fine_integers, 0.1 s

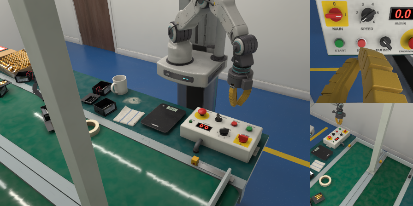R 329 418 980, 0 -1 -100, 27 -96 1, 1. Camera 1176 661 1557, -66 -50 -56, -58 82 -6
32920,41788,98001,31044,4248,-84,65

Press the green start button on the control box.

31809,45575,94459,31088,4669,-18,132
